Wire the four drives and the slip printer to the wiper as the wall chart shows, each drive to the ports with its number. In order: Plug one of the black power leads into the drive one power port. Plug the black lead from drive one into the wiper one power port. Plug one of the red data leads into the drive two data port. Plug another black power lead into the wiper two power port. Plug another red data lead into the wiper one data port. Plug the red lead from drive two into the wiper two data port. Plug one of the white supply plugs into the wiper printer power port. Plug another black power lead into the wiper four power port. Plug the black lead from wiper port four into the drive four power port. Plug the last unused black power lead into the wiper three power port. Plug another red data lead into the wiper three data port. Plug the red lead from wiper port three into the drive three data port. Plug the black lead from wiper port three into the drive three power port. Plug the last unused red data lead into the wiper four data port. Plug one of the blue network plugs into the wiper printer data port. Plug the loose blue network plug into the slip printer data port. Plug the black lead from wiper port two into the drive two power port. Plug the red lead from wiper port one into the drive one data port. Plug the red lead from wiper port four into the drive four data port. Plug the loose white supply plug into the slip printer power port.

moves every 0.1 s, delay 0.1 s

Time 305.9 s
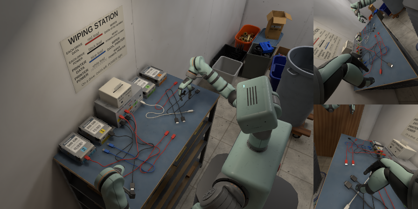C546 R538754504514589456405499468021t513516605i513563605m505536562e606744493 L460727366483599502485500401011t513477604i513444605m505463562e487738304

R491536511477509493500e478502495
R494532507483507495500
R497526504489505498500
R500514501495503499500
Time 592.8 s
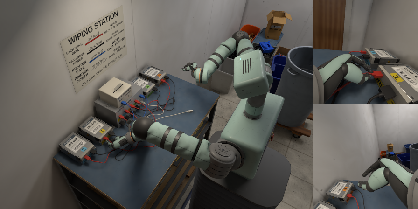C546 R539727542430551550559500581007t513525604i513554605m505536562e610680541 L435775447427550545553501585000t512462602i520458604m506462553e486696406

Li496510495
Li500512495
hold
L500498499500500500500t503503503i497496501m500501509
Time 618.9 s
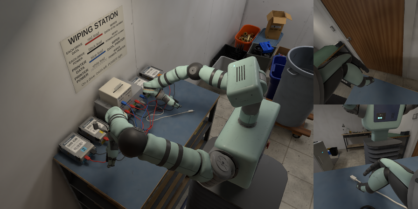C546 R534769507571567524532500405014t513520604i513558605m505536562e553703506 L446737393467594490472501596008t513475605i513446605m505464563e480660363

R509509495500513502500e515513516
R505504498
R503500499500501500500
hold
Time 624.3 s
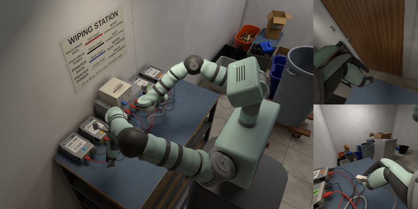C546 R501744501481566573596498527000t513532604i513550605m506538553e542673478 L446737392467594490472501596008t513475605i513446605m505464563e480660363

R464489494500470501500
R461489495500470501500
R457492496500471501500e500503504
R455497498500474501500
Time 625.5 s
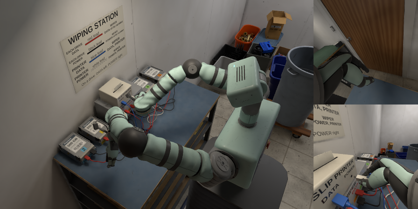C546 R468744498440566545558497581000t513531604i514550606m506538553e540678477 L446737392467594490472501596008t513475605i513446605m505464563e480660363

R501499501
R501499502t502511496
hold
hold
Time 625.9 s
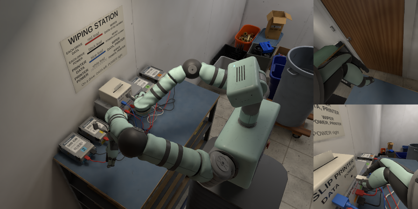C546 R468744498440566545558497581001t513531604i514550606m506538553e540678477 L446737392467594490472501596008t513475605i513446605m505464563e480660363

hold
R500498502498498501500
R499498504497497501500
R498498504498498500500
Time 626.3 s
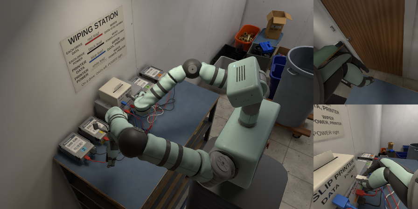C546 R467744499439566543557499582001t513531604i514550606m506538553e541678479 L446737392467594490472501596008t513475605i513446605m505464563e480660363

R498498504
R499498503
hold
R501499501500502500500
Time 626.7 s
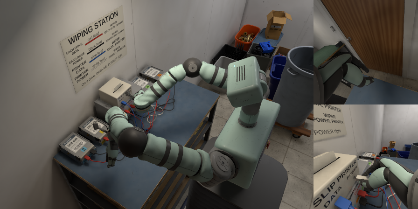C546 R466744500438567542556500583001t513531604i514550606m506538553e541678479 L446737392467594490472501596008t513475605i513446605m505464563e480660363

R501500501500504500500i502489496
R500500501500505500500t503511496
R500499501500505500500i501489496
R499498500500505501500t503513495i501486495
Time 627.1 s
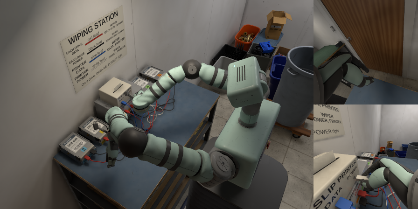C546 R466744500441567545561500579000t512531604i514550606m506538553e539681477 L446737392467594490472501596008t513475605i513446605m505464563e480660363

R498498500500504501500t504516494i502483494
R499499501500502500500t505518492i504481492
R500499501t505520491i504479491
Rt505522490i504476489
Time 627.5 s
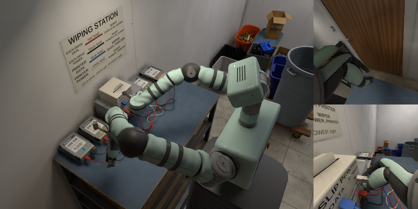C546 R466744500443567548564500576000t512532603i514550606m506538553e538682475 L446737392467594490472501596008t513475605i513446605m505464563e480660363

Rt505523489i504475488
R501499501500500501500t506523489
R501499501502500505500
R501500501505500509500
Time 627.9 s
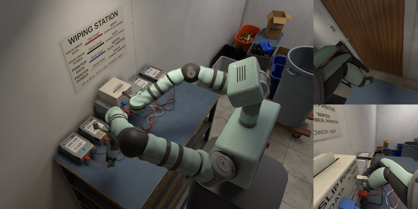C546 R466744500442566548565501576000t512532603i514550606m506538553e539682475 L446737392467594490472501596008t513475605i513446605m505464563e480660363

R501500501506500510500
R500500501506501510500
R500499502501502508500
R499499502497503506500
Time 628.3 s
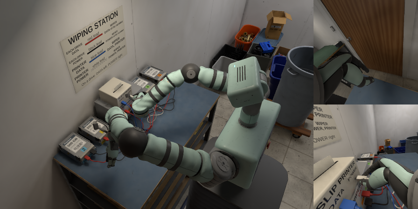C546 R465744500434553553565505575000t512532603i514550606m506538553e538683475 L446737392467594490472501596008t513475605i513446605m505464563e480660363

R498499502500500501500
R498498503504497497500
R498498503502499499500
R498498502497502503500
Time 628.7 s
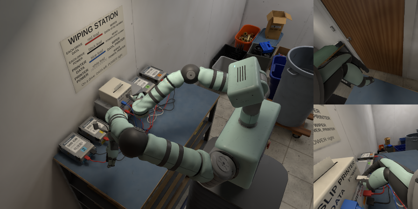C546 R465744500434553554565504576000t511533603i513550606m506538553e538684474 L446737392467594490472501596008t513475605i513446605m505464563e480660363

R498499502497503503500
hold
Rt508522489
hold
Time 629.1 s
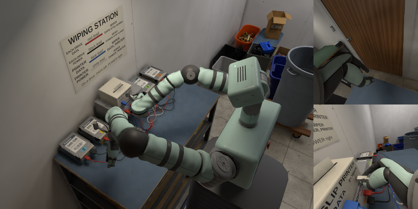C546 R465744500435553554567507574000t511533603i513550606m506538553e538684474 L446737392467594490472501596008t513475605i513446605m505464563e480660363

Rt509526487i506472485
R498498503499500499500t509530482i507467480
R498498503498501498500t509531482i508466480
R498498503498501499500t509532481
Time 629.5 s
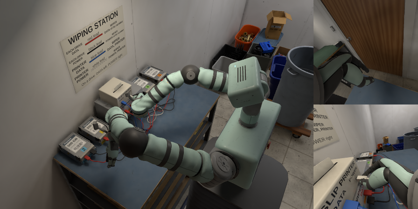C546 R465744500436554554568507573000t512533603i513550606m506538553e538684474 L446737392467594490472501596008t513475605i513446605m505464563e480660363

R497498503498502500500
R496499504496503502500
R495500505496504503500
R495499505500500500500
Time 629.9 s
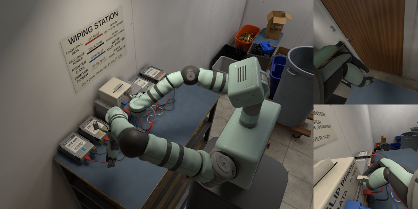C546 R464744500437556554571511570000t512533603i513550606m506538553e538686474 L446737392467594490472501596008t513475605i513446605m505464563e480660363

R494499506504497497500
R495500505501499499500
R496499504497503503500
Rt509530482
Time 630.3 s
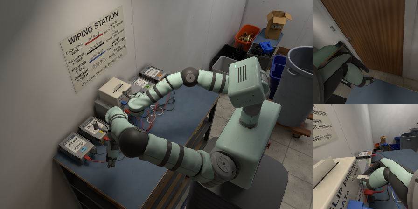C546 R463744501438557555571510570000t512534603i513551606m506538553e537687473 L446737392467594490472501596008t513475605i513446605m505464563e480660364

hold
R497500504500500501500
hold
hold
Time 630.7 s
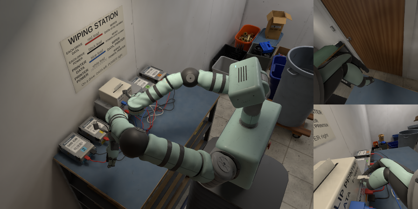C546 R463744501438556555572512568000t512534603i513551606m506538553e537687473 L446737392467594490472501596008t513475605i513446605m505464563e480660364

R499500503501495499500
R501500502503491497500
R502500501504490496500
R503499500504490497500
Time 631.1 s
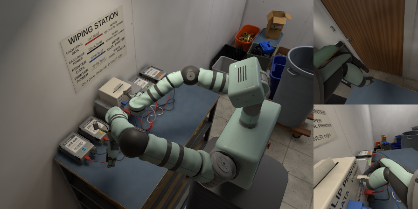C546 R464744501436557551566508574000t513534603i513551606m506538553e538684475 L446737392467594490472501596008t513475605i513446605m505464563e480660364

R503499500502494498500
hold
hold
Rt504529483i508465479
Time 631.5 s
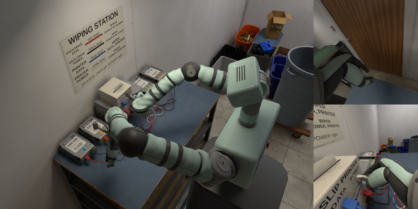C546 R464744500434557548561504579000t517534603i513551606m506538553e539682476 L446737392467594490472501596008t513475605i513446605m505464563e480660363

Rt503523488i506472486
Rt501508497i502490497
Rt500499500i500501500
Rt500499500i500501500
Rt500498500i499501500
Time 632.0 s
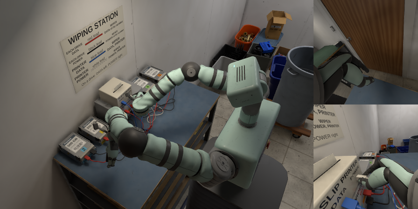C546 R464744500434557548561504579001t516532603i513553606m506538553e539682476 L446737392467594490472501596008t513475605i513446605m505464563e480660363

Rt500498500i499501500
Rt500494500i500505499m500500501
Rt498490501i500507499m500500502
Rt497492501i500504499m500499506
Rm500500505
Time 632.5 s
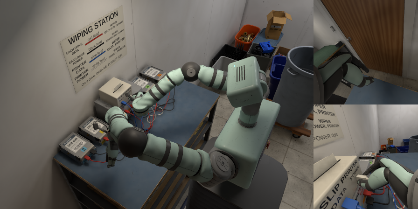C546 R464744500434557548561504579012t515523604i513559605m506537555e539682476 L446737392467594490472501596008t513475605i513446605m505464563e480660363

Ri500499500m500500505
Rt499499500m500500504
R503496500t499499500m500499503
R509487496m500499503
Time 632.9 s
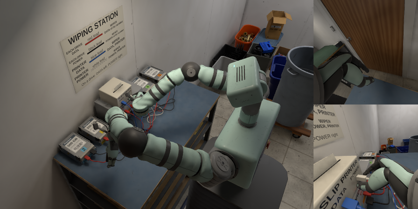C546 R464744500434557548561504579013t514522604i513558605m506537560e539681476 L446737392467594490472501596008t513475605i513446605m505464563e480660363

R516478491500499500500
R527471485499495498500
R537468480498491495500
R544471476498488493500e526457513
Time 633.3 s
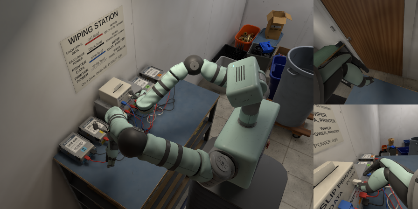C546 R473735495432559544556504582013t513521604i513558605m506536562e546665479 L446737392467594490472501596008t513475605i513446605m505464563e480660363

R548475474498486492500e529461514
R547479475498487492500
R543483476498488493500
R535487480499492494500
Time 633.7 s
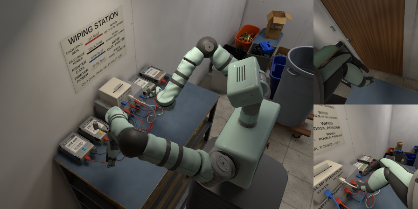C546 R492725483431567528539501592013t513521604i513558605m506536562e558649483 L446737393467594490472501596008t513475605i513446605m505464563e480660363

R526490486499495496500
R514494493
R505497498500500499500
hold
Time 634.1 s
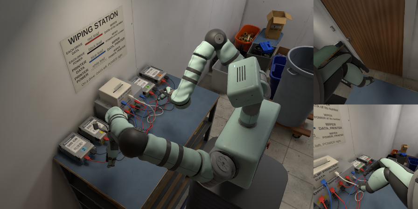C546 R501722477432570523532500595013t513521604i513558605m506536562e562645483 L446737392467594490472501596008t513475605i513446605m505464563e480660363

hold
hold
R502499500
hold
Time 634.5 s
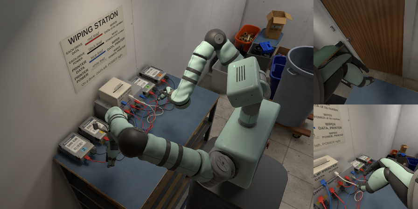C546 R501722477433571523533500595013t513521604i513558605m506536562e562645483 L446737392467594490472501596008t513475605i513446605m505464563e480660363

hold
hold
hold
hold
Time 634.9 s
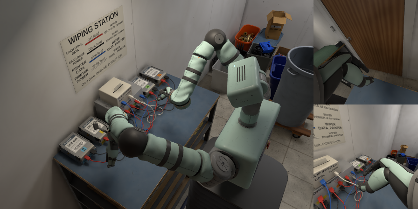C546 R501722477433571523533500595013t513521604i513558605m506536562e562645483 L446737392467594490472501596008t513475605i513446605m505464563e480660363

hold
hold
hold
hold
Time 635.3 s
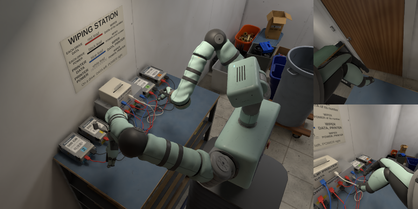C546 R501722477433571523533500595013t513521604i513558605m506536562e562645483 L446737393467594490472501596008t513475605i513446605m505464563e480660363

done
